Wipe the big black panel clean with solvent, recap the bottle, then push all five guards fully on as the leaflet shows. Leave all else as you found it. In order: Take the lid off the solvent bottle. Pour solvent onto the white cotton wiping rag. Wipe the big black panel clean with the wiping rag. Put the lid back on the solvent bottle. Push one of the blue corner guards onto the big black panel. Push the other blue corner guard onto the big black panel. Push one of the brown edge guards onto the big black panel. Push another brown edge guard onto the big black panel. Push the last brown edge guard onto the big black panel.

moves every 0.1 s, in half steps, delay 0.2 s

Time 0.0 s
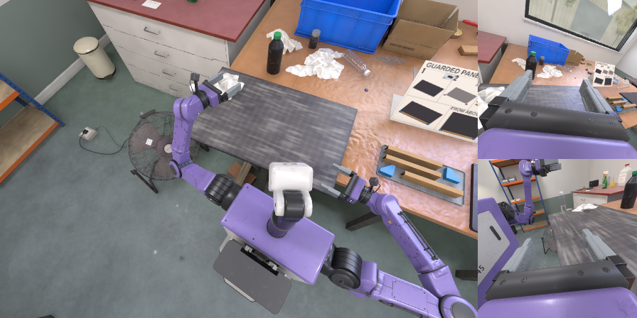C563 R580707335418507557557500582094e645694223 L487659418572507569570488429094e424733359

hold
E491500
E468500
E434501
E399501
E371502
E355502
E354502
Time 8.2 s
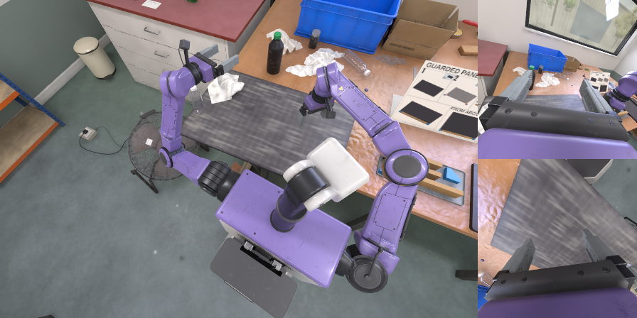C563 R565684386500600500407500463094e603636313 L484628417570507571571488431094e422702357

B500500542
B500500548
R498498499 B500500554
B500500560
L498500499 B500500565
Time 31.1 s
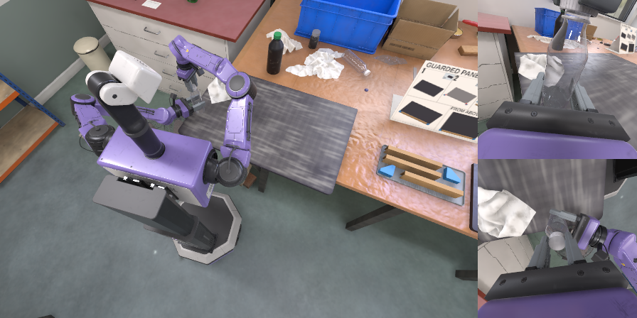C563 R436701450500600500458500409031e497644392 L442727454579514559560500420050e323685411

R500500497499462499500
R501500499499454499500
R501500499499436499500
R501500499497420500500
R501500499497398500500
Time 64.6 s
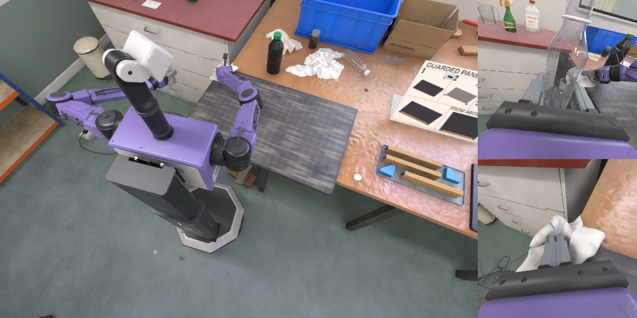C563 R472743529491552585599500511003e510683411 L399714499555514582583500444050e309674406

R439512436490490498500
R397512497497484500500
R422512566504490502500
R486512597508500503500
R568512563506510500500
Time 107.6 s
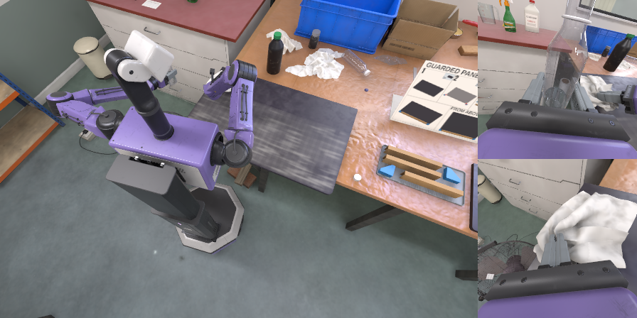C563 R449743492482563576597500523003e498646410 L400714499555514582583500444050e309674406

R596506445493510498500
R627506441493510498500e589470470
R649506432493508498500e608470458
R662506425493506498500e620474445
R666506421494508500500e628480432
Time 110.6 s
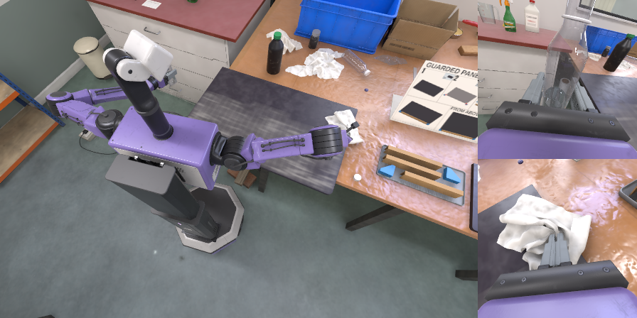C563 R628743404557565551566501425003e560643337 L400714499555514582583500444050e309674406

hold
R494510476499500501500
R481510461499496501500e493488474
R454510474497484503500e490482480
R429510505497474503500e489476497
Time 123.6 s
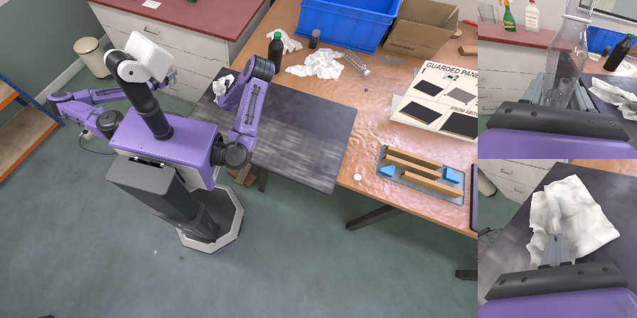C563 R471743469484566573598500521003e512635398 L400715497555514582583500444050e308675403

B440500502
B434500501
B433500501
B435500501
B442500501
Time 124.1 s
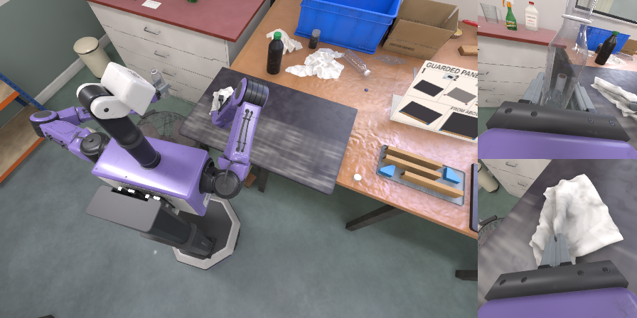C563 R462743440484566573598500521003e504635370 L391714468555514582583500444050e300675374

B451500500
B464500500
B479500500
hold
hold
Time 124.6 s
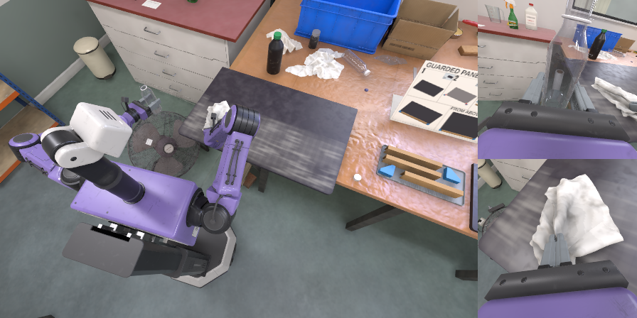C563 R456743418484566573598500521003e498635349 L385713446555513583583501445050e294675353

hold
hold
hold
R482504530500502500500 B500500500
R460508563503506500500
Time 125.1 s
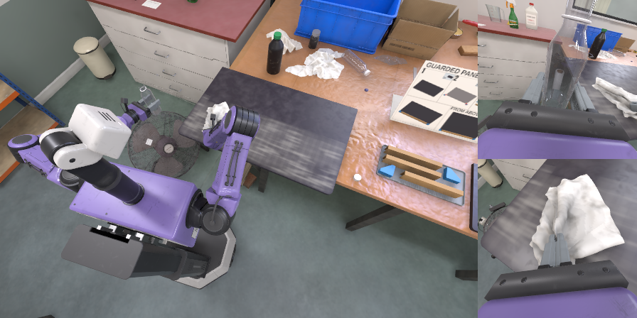C563 R456743418484566573598500521003e498635349 L385714446555514583583500445050e294675353

R434508600506506500500
R419508619506504500500e407550541
R410508630510496502500e413562538
R409508632511490503500
R418508621514488503500
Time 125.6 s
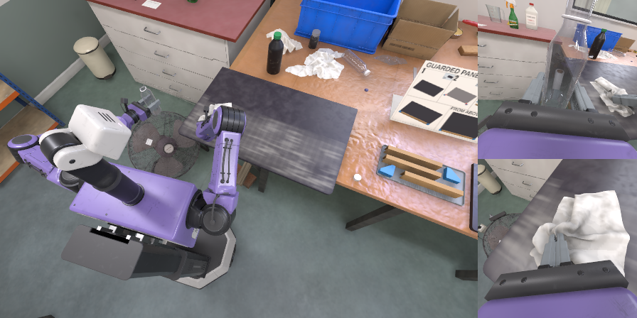C563 R444743437486564576598500518003e484641355 L385714446555514583583500445050e294675353

R425508596511488503500
R432510527504488502500e484542512
R433510453497488500500e506502500
R426510383490488498500e513468491
R419512346485488498500e509456486
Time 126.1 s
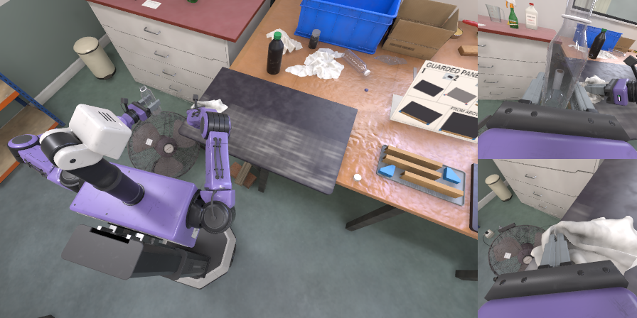C563 R429743451480558579597499525003e476652359 L385714446555514583583500445050e294675353

R421512342483486496500e502462487
R439512358486486497500
R503510387489490497500
R566510418
R600510488493508498500e564486490
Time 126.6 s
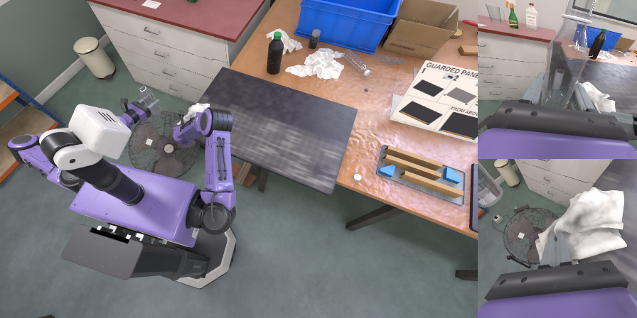C563 R416743421474564573594500533003e478643356 L385714446555514583583500445050e294675353

R585510555497516500500e527506500
R511510593500512500500
R437510582503500500500
R400510515501490499500
R415510445499486499500e456500502
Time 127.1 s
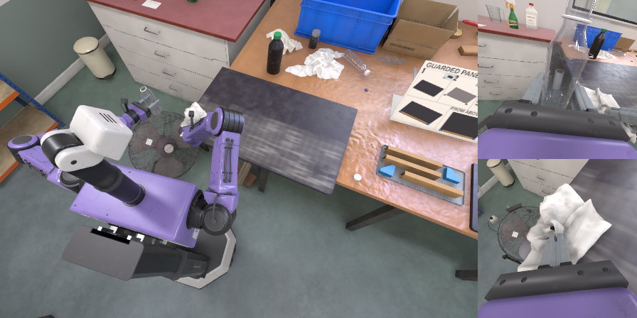C563 R426743428478564573596500528003e482644356 L385714446555514583583501445050e294675353

R490510409496488498500e513478491
R562510417493494498500e557472486
R598510486494508500500e564486490
R584510556496516501500e531506501
R510510594500512500500e475528514
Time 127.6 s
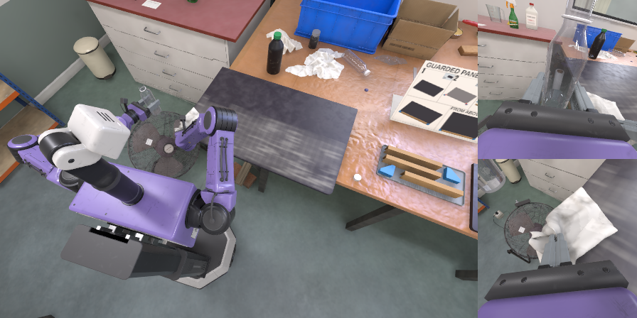C563 R424743417475565572594500533003e485641355 L385714446555514583583500445050e294675353

R437510582503500500500e438536518
R402510514501490499500
R415510445499486499500
R490510409496488498500
R562510417493494498500e560474486
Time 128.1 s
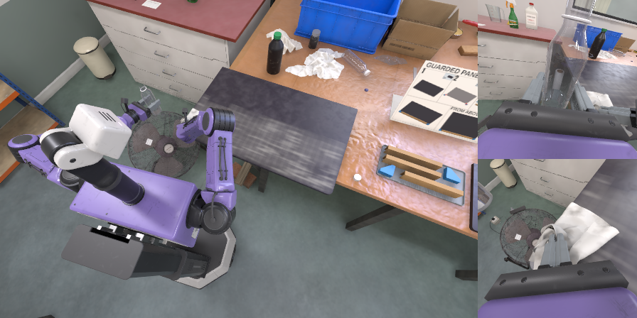C563 R418743426476564573595500531003e477644356 L385714446555514583583500445050e294675353

R598510486494508500500e561486490
R584510556496516501500e527504500
R510510594500512500500e472528514
R438510583503500500500e438536518
R402510514501490499500
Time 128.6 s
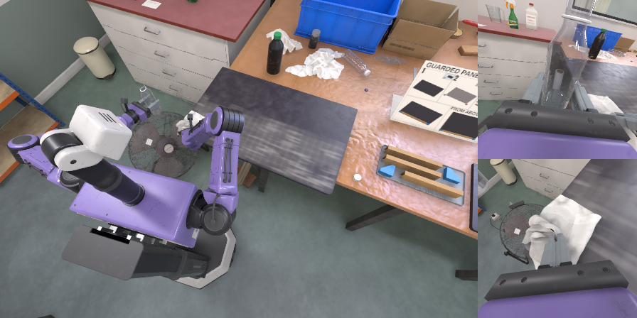C563 R429743424478565573596501528003e485642355 L385714446555514583583501445050e294675353

R408504449499486499500
R437468431
R464424452
R482378486e494404449
R486360497499498501500e493396436
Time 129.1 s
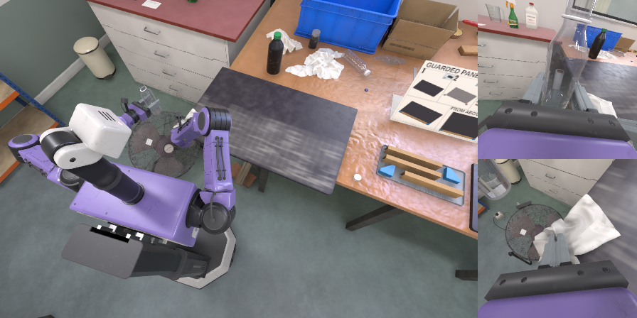C563 R413739420474565572594500534003e476639354 L385714446555514583583500445050e294675353

R489362499e492400429
R497376503e492416432
R516410523500502500500e498446453
R533450545503504500500e507480480
R544502566503506500500
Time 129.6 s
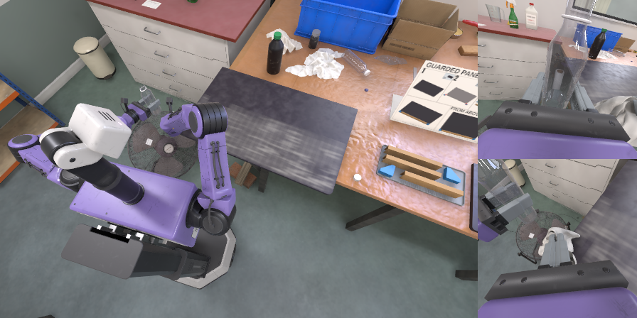C563 R412712420474565571594500534003e475620341 L385714446555514583583500445050e294675353

R543544574504506502500
R539584575504506502500
R534608570506504503500
R528620558506504500500
R523616544e516608556
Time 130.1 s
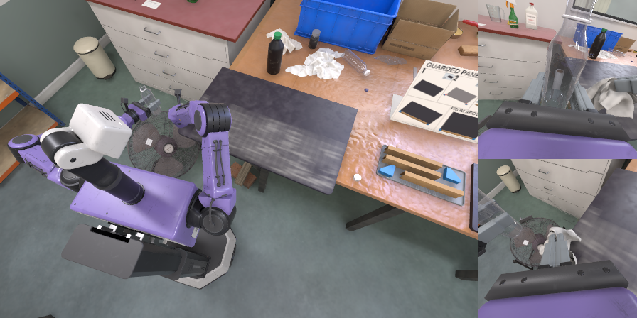C563 R421721435477563574595500530003e478631350 L385714446555514583583500445050e294675353

R517596531506502500500e508588539
R513572523504502502500
R519552539506504503500
R530540562506504503500
R540526583507506502500
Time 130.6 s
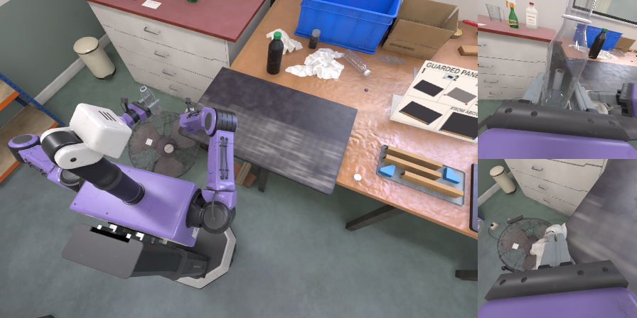C563 R425741443478561576596500528003e480650358 L385714446555514583583500445050e294675353

R543512586507506502500
R534512561
R518514535503502500500
hold
hold
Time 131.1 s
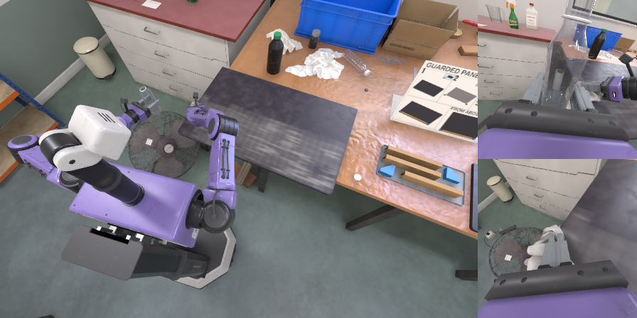C563 R432742458480557580597500524003e481659360 L385714446555514583583500445050e294675353

hold
hold
hold
hold
hold
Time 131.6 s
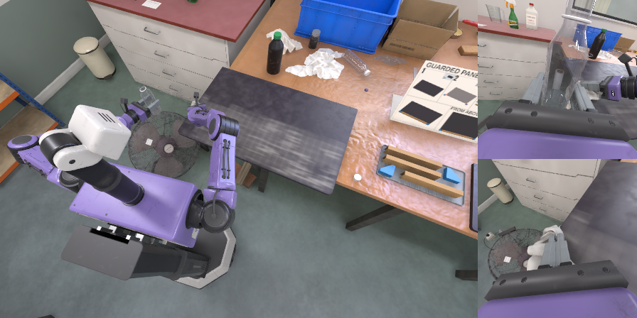C563 R432742458480556580597500524003e482660361 L385714446555514583583500445050e294675353

hold
hold
hold
hold
hold
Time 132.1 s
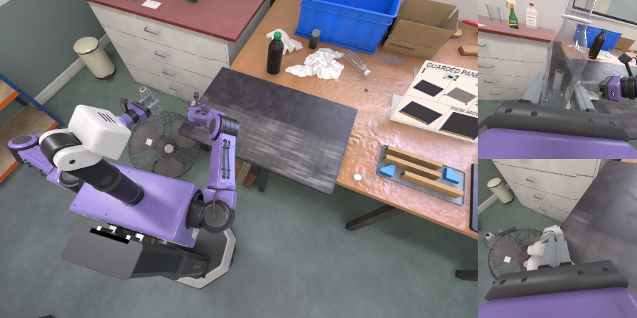C563 R432742458480556580597500524003e482660361 L385714446555514583583500445050e294675353

hold
hold
hold
hold
hold
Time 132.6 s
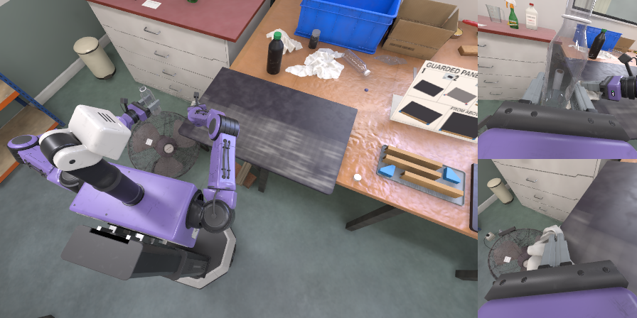C563 R432742458480556580597500524003e482660361 L385714446555514583583500445050e294675353

R519512539500502500500
R537510580506506500500
R553510614517508504500
R557510607521508505500
R567510544510510502500
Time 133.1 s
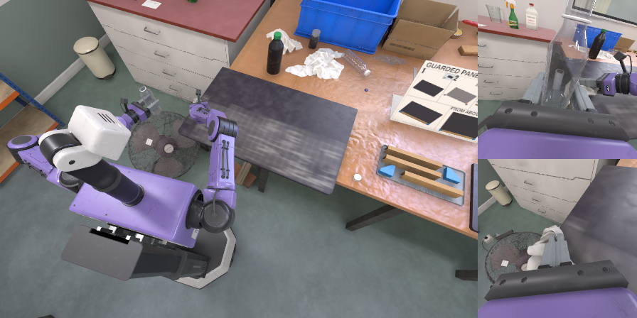C563 R437742468482553583598500522003e479666361 L385714446555514583583500445050e294675353

R578512475490512498500e540460496
R586512438482512495500e554418494
R595512435482514498500
R610512440486516499500
R628512438489520499500
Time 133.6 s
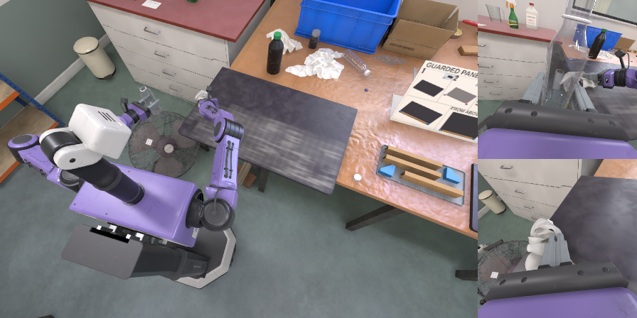C563 R452742468488554584599500514003e488664361 L385714446555514583583500445050e294675353

R646512432487522498500
R659510425487524498500
R665510423487524501500e587454453
R667510421489524499500
R667510421490526501500
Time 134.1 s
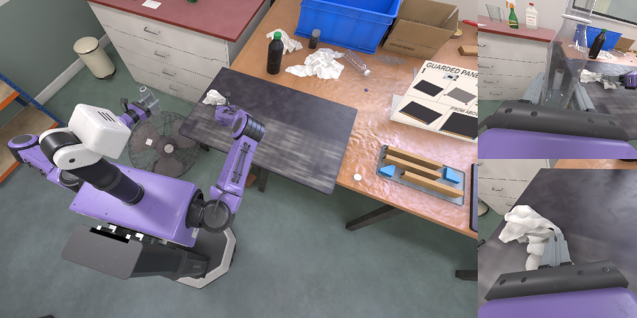C563 R481743454501559581600500499003e507653353 L385714446555514583583500445050e294675353

R668510420490526501500
R668510420492526500500
R668510420493526501500e571484433
R667510419494526500500
R667510419496526501500
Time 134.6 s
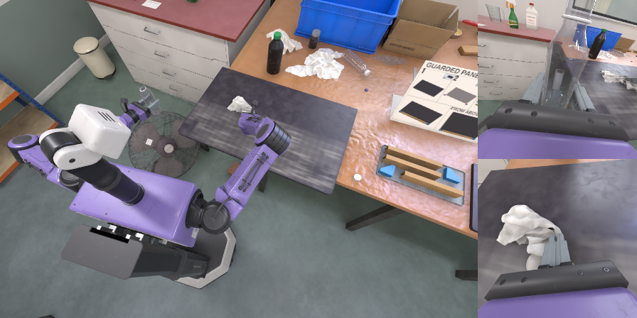C563 R516743438514563576598500482003e525648339 L385714446555514583583500445050e294675353

R667510419497528500500
R668510420497528500500
R669512419497530500500e546506431
R668512417499530499500e538508438
R667512419500530500500
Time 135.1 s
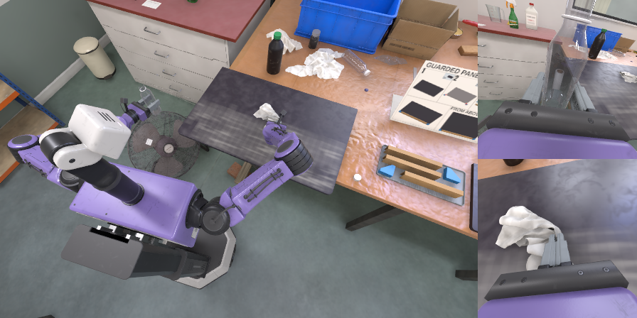C563 R551743421528564572593501463003e538648323 L385714446555514583583500445050e294675353

R667512419501532499500
R668512417503534497500
R668512417503534497500
R661512421503534497500
R651512425502532496500e511522479
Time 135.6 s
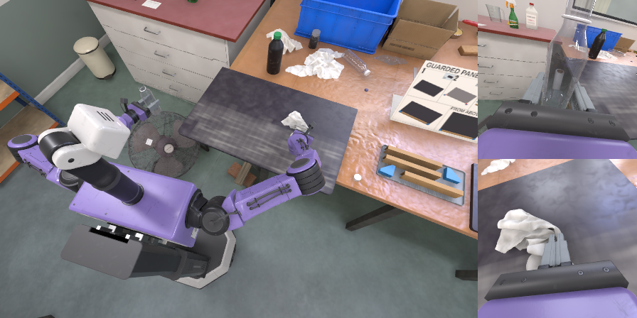C563 R585743405544561566583501444003e545652309 L385714446555514583583500445050e294675353

R630512435502528496500
R613514446502526496500
R613514467503526494500
R614514477503528494500
R574512454500518497500
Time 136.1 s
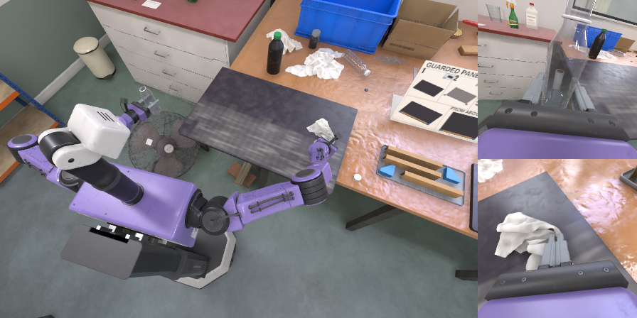C563 R612743393558558557570500429003e547657306 L385714446555514583583500445050e294675353

R515512419496506504500
R466512382491496508500e512460392
R443514368490492512500e501444391
R437512365490490512500e490438403
R438514370491490511500e483440413
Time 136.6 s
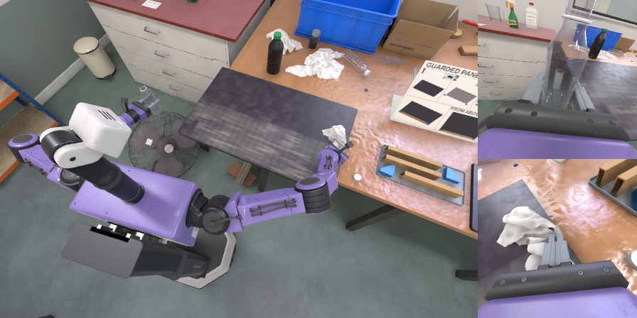C563 R616742376560559554567500426003e549655294 L385714446555514583583500445050e294675353

R446514387492492510500e481448431
R464514425e485466460
Re492484485
R494512487
hold
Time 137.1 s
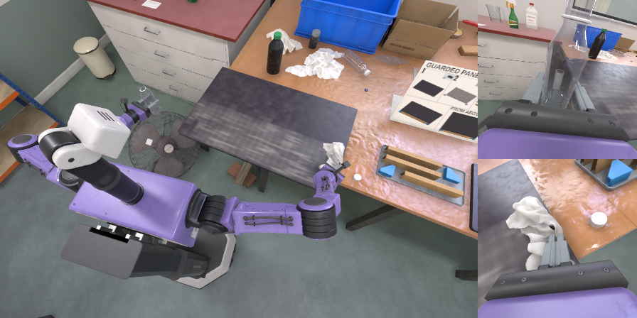C563 R607743357554564555571500429003e546645280 L385714446555514583583500445050e294675353

hold
hold
R483512464497494503500
R468512432496490504500
R451512399494488505500
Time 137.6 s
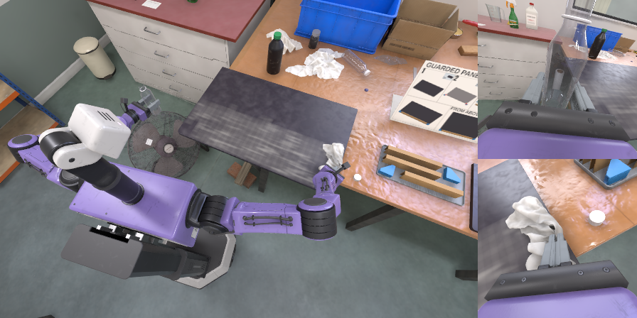C563 R606743356554564555571500430003e545644280 L385714446555514583583500445050e294675353

R449514403494492505500
R464514433
hold
hold
hold
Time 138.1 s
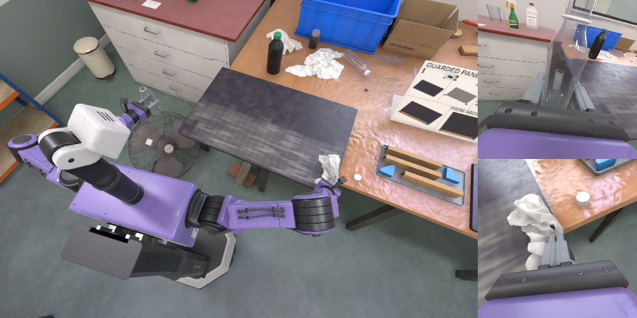C563 R598743340550565556575499434003e540634282 L385714446555514583583500445050e294675353

hold
R479514530497494506500
R463514561495488507500
R460514563495486507500
R475514541
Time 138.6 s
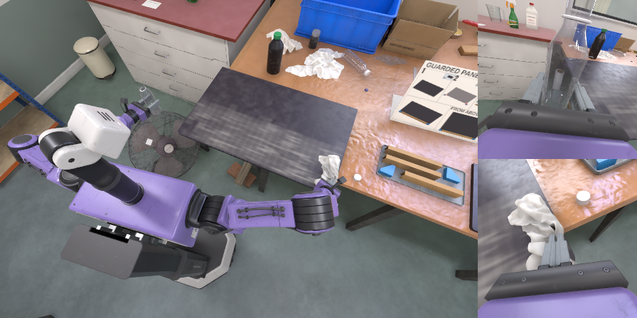C563 R596743344548566557577500436003e540633283 L385714446555514583583500445050e294675353

hold
hold
hold
R465512518498492504500
R430510536498482504500e493486522
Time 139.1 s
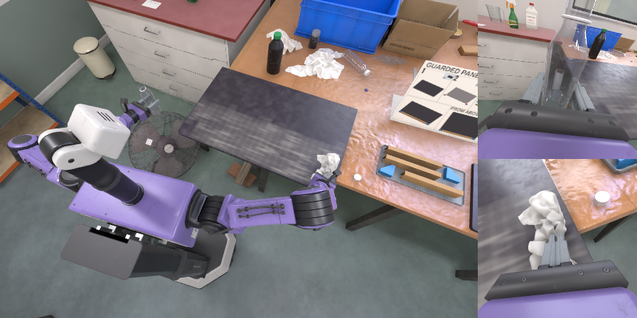C563 R594743348546567558579500439003e540633285 L385714446555514583583500445050e294675353

R390508557496472504500e487480533
R364508567494466505500e485478540
R341508577494460505500e485480543
R328508584496456504500e485484552
R322506586497452506500e483488561
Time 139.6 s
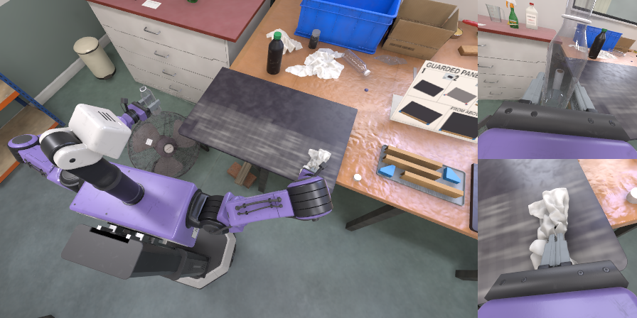C563 R573743359534569564589500453003e537629292 L385714446555514583583500445050e294675353

R317506588498452504500e480490570
R316506586498452504500
R316504586499454501500
R316504586500458503500e461498597
R316504586500460503500e448500607
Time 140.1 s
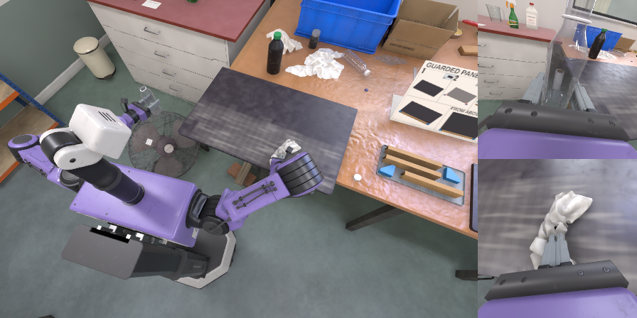C563 R536743377511570570599500484003e532626307 L385714446555514583583500445050e294675353

R315504585500462503500e434500609
R316502583500464503500e421502607
R316502583500468503500
R316502583501472501500e411512592
R316502583504476502500e408520583
